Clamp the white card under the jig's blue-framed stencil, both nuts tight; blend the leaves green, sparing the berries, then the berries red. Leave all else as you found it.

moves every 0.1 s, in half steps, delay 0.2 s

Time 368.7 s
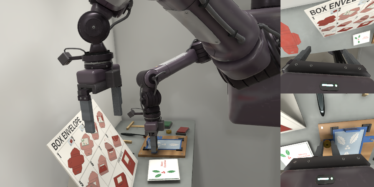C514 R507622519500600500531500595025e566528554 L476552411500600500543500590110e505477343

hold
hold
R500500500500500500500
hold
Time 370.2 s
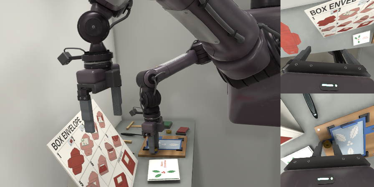C514 R506622519500600500535501594034e567529554 L476552411500600500543500590110e505477343

R500498500500392500500
R502498500500392500500
R504498499500392500500e489478496
R502498500500392500500
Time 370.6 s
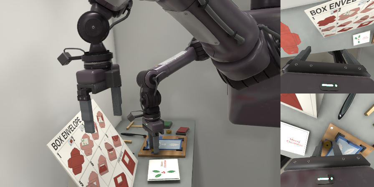C514 R506622519500600500455500589034e565525553 L476552411500600500543500590110e505477343

R502498500500392500500
R502500500500392500500
R502498500500392500500e489478494
R502500500500392500500
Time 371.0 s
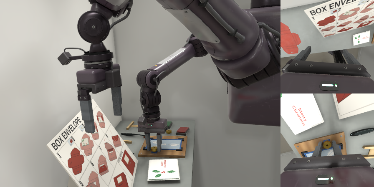C514 R506622519500600500404500527034e563520553 L476552411500600500543500590110e505477343

R502498500500394502500
R502498500500394502500e486476490
R504500501500392500500
R502498500500392500500
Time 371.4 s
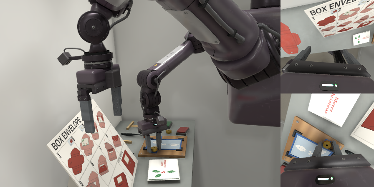C514 R506622519500600500414500448034e562516552 L476552411500600500543500590110e505477343

R502498500500392500500
R502498500500392500500
R504500499500392500500e493490495
R502498500500392500500e498502498
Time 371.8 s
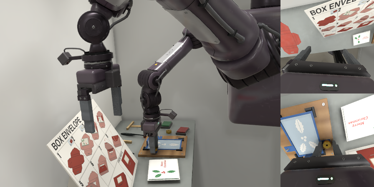C514 R506622519500600500480500402034e559510550 L476552411500600500543500590110e505477343

R502500502500392500500
R502498502500392500500e498502498
R502498500500392500500
R504500499500394500500e500506502
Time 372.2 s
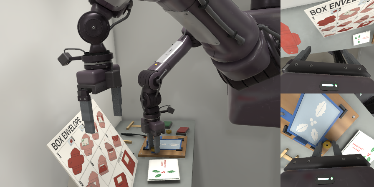C514 R506622519500600500566500425034e559509549 L476552411500600500543500590110e505477343

R502498500500392500500
R502500502500392500500
R502498500500400500500
R502498498500438500500
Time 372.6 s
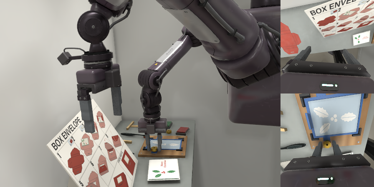C514 R506622519500600500599500487034e559509549 L476552411500600500543500590110e505477343

R502498500500478500500
hold
hold
R502500500500502500466
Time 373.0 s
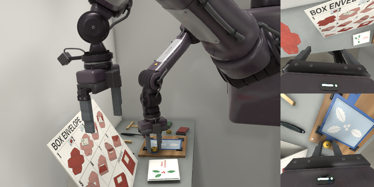C514 R506622519500600500594500535034e557505548 L476552411500600500543500590110e505477343

hold
hold
hold
hold
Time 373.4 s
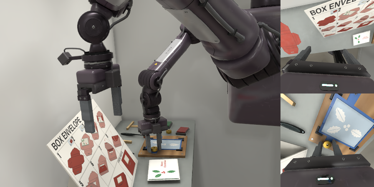C514 R506622519500600500594500534034e557506548 L476552411500600500543500590110e505477343

hold
R502498500500506500500
R502498500500544502500
R502498500500586502500
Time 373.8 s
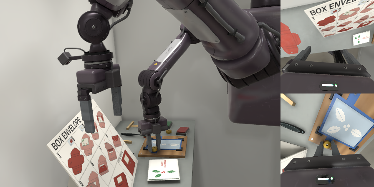C514 R506622519500600500594500534025e557505548 L476552411500600500543500590110e505477343

R502498500500606502500
R502498500500608502500
R502498500500608502500
R502498500500608502500
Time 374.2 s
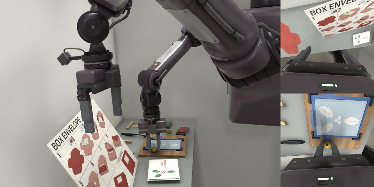C514 R506622519500600500596500471025e559511550 L476552411500600500543500590110e505477343

R502498500500608502500
R502498500500608502500e505518505
R502498500500608502500
R502498498500608502500
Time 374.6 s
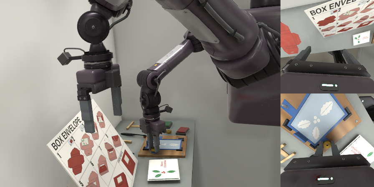C514 R506622519500600500553500415025e561516552 L476552411500600500543500590110e505477343

R502498498500608502500
R502498498500608502500
R502498498502608500500
R502498498502608500500e502516500
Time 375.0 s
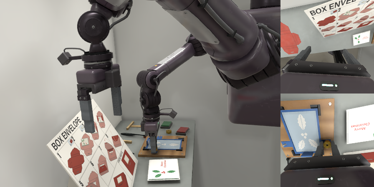C514 R506622519500600499474499404025e563520553 L476552411500600500543500590110e505477343

R502498498500608500500
R502498498500608500500
R502498498500608500500
R502498498500608500500e497514496
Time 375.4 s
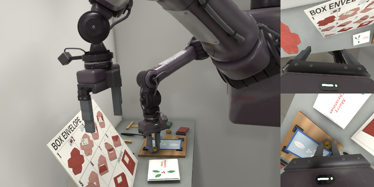C514 R506622519500600499411500454025e565525553 L476552411500600500543500590110e505477343

R502498498500606500500
R502498498500606500500e495504497
R502498498500608500500e493498497
R502498498500608500500
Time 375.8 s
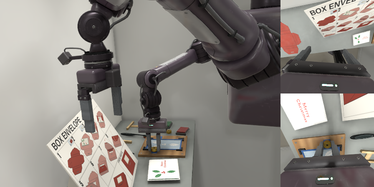C514 R506622519500600500410500543025e567528554 L476552411500600500543500590110e505477343

R502498498500608500500e493498497
R500498498500608500500
R500498498500608500500e493498497
R500498498500608500500e493496497
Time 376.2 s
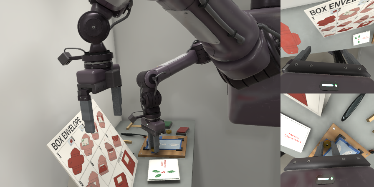C514 R506622519500600500460500592025e566528554 L476552411500600500543500590110e505477343

R500498498500608500500
R500498498500602500500
R500498498500562500500
R500498498500522500500
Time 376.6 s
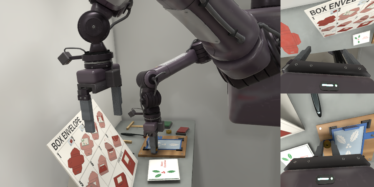C514 R506622519500600500540500592025e566529553 L476552411500600500543500590110e505477343

hold
hold
R500498498500498502510
R500498498500498502509
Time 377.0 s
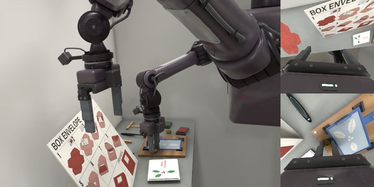C514 R506622519500600500565500576025e567531553 L477552411500600500543500590110e505477343

hold
hold
R502500500
hold
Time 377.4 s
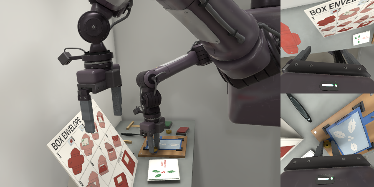C514 R506622519500600500564500576033e567531553 L476552411500600500543500590110e505477343

R504500501500492500500
R504498501500454500500e494490499
R502498500500414500500
R502498500500396500500e485480496
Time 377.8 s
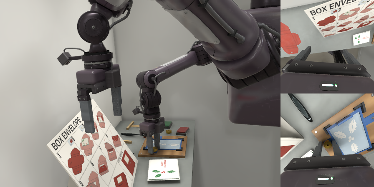C514 R506623519500600500562500578034e567531553 L476552411500600500543500590110e505477343

R502498500500392500500
R502498500500392500500
R504500499502392500500
R502498500500392500500e485478494
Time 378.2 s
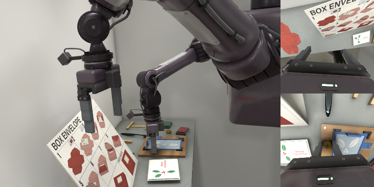C514 R506622519500600500494500600034e566526553 L476552411500600500543500590110e505477343

R502498500500392500500
R502498500500394500500
R504500499500392500500
R502498502500392500500e487478494
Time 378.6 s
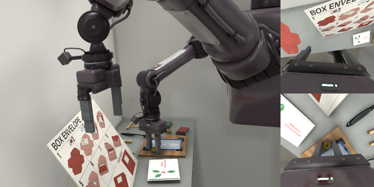C514 R506622519500600500423500564034e564522553 L476552411500600500543500590110e505477343

R502498500500392500500
R502498500500392500500
R502500500500392500500e487478492
R502500500500392502500
